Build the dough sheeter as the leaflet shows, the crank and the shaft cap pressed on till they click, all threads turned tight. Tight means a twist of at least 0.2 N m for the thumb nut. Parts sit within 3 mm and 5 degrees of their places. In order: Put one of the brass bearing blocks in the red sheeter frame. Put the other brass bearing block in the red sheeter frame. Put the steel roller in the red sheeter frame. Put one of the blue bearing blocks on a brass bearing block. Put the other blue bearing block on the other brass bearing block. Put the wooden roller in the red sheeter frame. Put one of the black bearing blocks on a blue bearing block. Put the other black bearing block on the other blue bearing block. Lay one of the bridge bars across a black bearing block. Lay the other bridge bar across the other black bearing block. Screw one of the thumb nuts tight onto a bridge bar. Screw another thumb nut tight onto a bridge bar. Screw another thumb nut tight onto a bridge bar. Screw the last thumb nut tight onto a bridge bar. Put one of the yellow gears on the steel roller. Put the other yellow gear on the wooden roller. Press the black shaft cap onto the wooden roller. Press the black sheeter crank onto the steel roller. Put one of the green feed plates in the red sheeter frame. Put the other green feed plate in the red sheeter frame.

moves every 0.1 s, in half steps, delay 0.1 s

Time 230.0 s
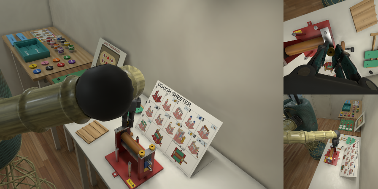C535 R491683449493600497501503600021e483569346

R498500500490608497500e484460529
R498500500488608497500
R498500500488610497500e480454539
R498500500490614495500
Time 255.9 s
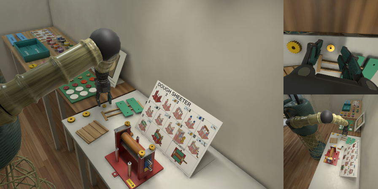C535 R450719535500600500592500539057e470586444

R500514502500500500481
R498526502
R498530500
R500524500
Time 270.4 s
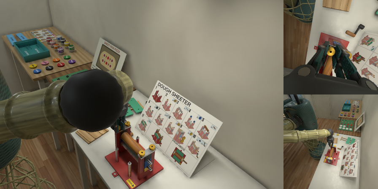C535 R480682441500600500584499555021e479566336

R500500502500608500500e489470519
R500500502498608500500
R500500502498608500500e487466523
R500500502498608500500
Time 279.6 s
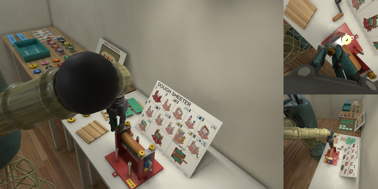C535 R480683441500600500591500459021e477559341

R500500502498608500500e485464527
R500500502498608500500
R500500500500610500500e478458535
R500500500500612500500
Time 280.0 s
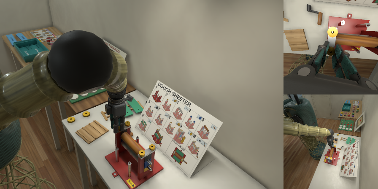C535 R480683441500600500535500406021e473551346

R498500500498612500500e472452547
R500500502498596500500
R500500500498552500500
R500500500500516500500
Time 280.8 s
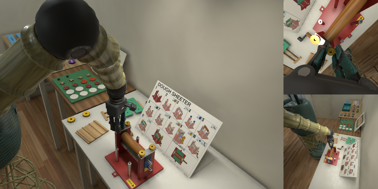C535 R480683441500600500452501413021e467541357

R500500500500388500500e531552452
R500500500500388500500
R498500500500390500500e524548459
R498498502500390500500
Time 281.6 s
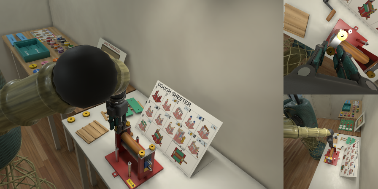C535 R480683441500600500587500450029e476559341

R500500502500394500500
R500500502500394500500e513534483
R498500500500392498500
R498500500502392498500e509528482
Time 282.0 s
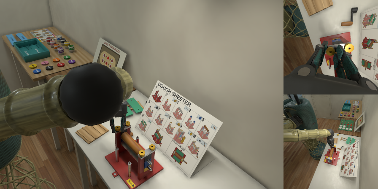C535 R480683441500600500596500526029e479566337

R498500500502392500500
R500500500500392500500e509528486
R500500500500392500500
R500500502500394500500e507524488
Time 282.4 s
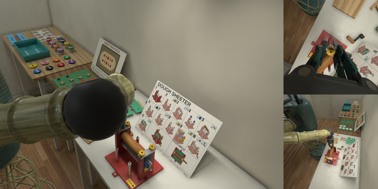C535 R480683441500600500548500588029e481571333

R500498502500396500500
R500500502500396500500e507520490
R500500500500416500486
R498500500500488500500e502506496
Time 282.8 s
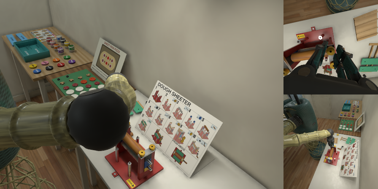C535 R480683441500600500472500596029e482576332

R498500500500564500500
R500500500500600500500e494482506
R500500500500608500500e494480508
R500500500500608500500e493478510
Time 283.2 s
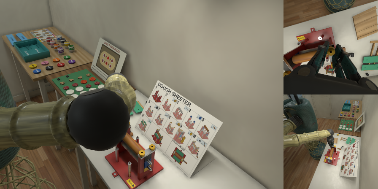C535 R480683441500600500497500600021e482575332

R500500500498608500500e493476512
R500500502498608500500
R500500502498608500500e493474516
R500500502498608500500
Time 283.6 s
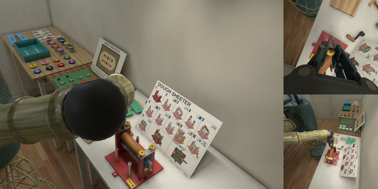C535 R480683441500600500570500571021e480570334

R500500500500608500500e489470515
R500500500500608500500e489474515
R500500502500606502500
R500500502500606502500e489468521
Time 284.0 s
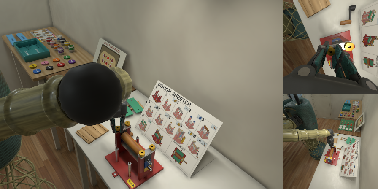C535 R480683441500600500600500500021e478564337

R500500502498608500500e489468521
R500500502498608500500
R500500502500608500500e483464527
R500500502500608500500
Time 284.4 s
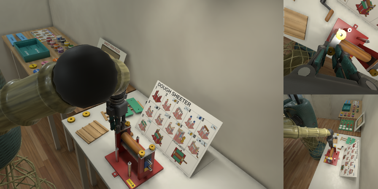C535 R480683441500600500570500429021e476557342

R500500500500610500500e478458533
R500500500498612502500
R500500500498612502500e476456543
R500500502498586500510
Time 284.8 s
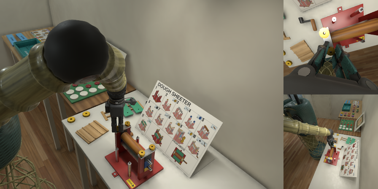C535 R480683441500600500496500400021e471548349

R498500502498502498508e502500502
R500500500500424500500e522534467
R502500498500392500500e526548455
R502500498500388500500
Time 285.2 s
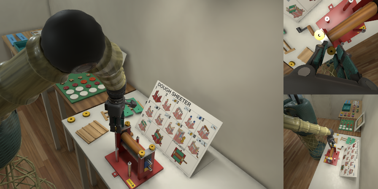C535 R480683441500600500487500401029e471547350

R498498502500390500500e522544465
R498498504500392500500
R500500500502392500500e517538473
R500502498502392500500e515538473
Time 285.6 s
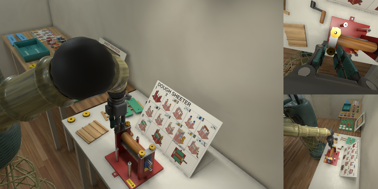C535 R480683441500600500571500429029e476558342

R500500500502392498500e513536475
R498500502500394498500e513534481
R498498502500394500500
R500500502500396500500e511530485
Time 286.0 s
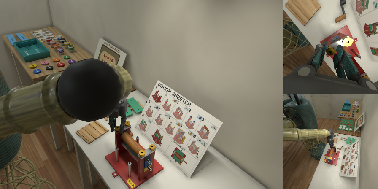C535 R480683441500600500600500501029e479565337

R500500500500428500500
R500500500500470500500
hold
hold
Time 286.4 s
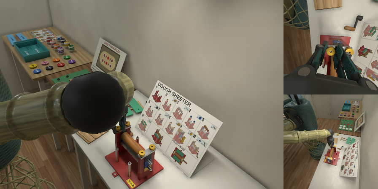C535 R480683441500600500591500542029e480568336

R498500500500542500481
R500502500500584500500e493480512
R500500502500600500500
R500500502500600500500e491474518
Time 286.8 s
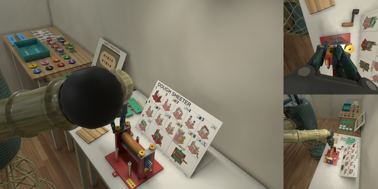C535 R480683441500600500599500513022e479565337

R500500502498600500500
R500500502498600500500e489470521
R500500500500602500500
R500500500500602500500e485468523
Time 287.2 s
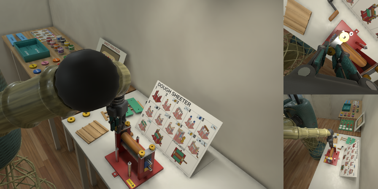C535 R480683441500600500577500436021e476557342

R500500500500600500500
R500500502498600500500e484464529
R500500502498600500500
R500500502498596500500e480462535
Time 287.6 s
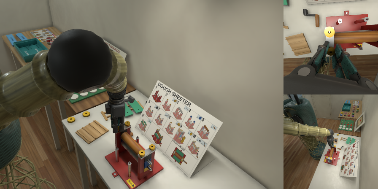C535 R480683441500600500521500402021e473552346

R500500500500574500500
R500500500500546500500
R500500500500522500500
hold
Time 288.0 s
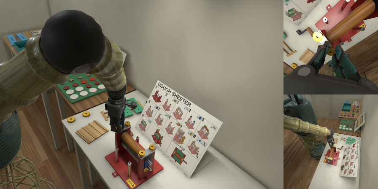C535 R480683441500600500469501405021e470545352

hold
R500500502500502500512
hold
hold
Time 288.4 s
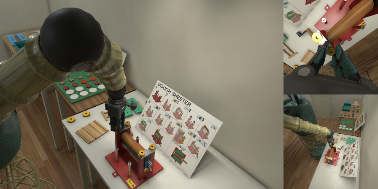C535 R480683441500600500466501406021e469545352

hold
R498498500
hold
R500496500
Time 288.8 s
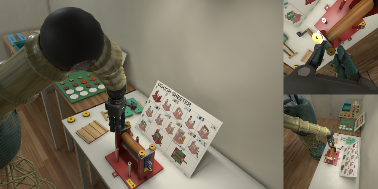C535 R480683441500600500466501406033e469545352

R500484500
R496470504
R481464515e488486497
R464466528498498500503e489484513
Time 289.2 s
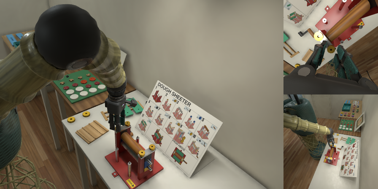C535 R479678442500600501465501406033e468543351

R443484547498486500500
R427506560500472502507
R420526566500456502500e516508577
R420534566500444500505e524520581
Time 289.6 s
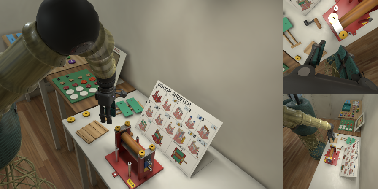C535 R466677452500600500479500402041e466540360

R423540564502440500500e523526587
R423540564502438502505e521528589
R423540564502438502500e517532591
R423542564502438500506e513534595
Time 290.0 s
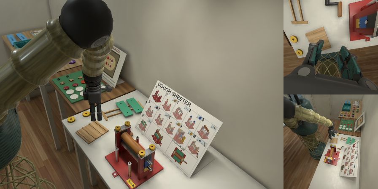C535 R450685466500600500524499403052e471544379

R423542562502440500500e509536597
R423540564502438502505e507540598
R423540564500438502500e501542600
R423542564500438500505e499544598
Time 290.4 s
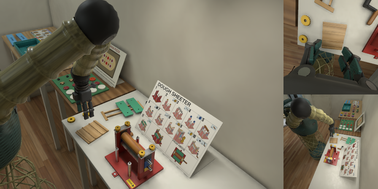C535 R433694480500600500565500424063e472552400

R423542562502440500500e493546596
R425542562502442502503e487546595
R427546560502450502500e481548595
R431554556502462500500e479550593
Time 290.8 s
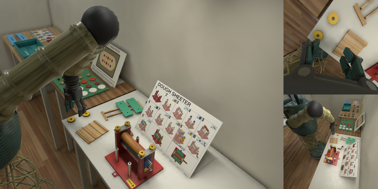C535 R417703493500600499591500459072e470562422

R446560545502478500500
R462562532
R481550515
R494532504e497522520
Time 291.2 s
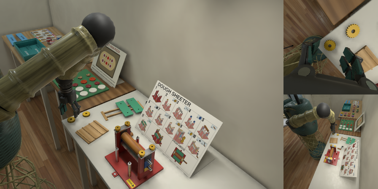C535 R406716502500600499596500472072e465572441

R500514500e504514504
R500506498
hold
hold
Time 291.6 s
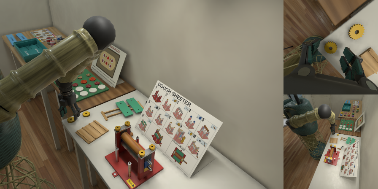C535 R406719502500600500596500472072e465575443

hold
hold
R500514500500498500486
R500528500
R500532500500498500500
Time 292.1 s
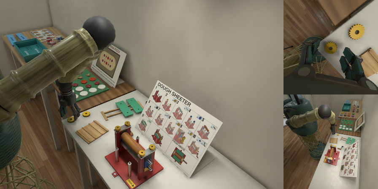C535 R406720502500600500596500472069e465576444

R500524500
R500512500
hold
hold
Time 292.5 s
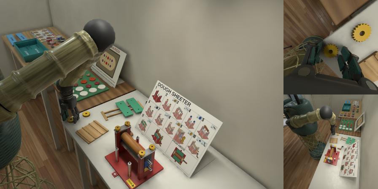C535 R406726502500600500596500473058e465579447

R498500500500500500468
hold
hold
hold
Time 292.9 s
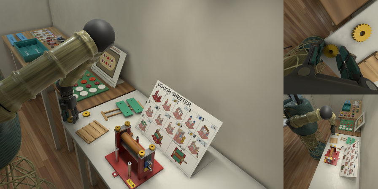C535 R406726502500600500596500473039e464579447

hold
hold
R500482498e505492488
R504462492e507478474
R514444471500502502500e517458449
